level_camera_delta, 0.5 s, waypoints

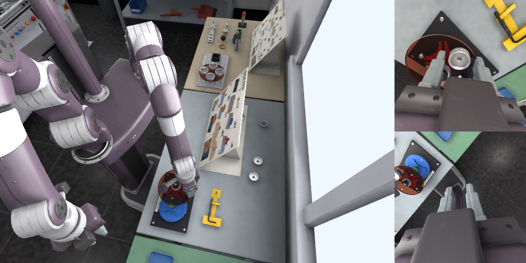R -280 606 85, 1 100 -1, -76 0 -65, 23. L -62 839 285, 0 100 -1, 39 -1 -92, 53. Base. Camera 1737, -3 84 55, 100 3 0

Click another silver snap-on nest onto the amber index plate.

R500500500500500500500 L583493472500493500510 B500500500
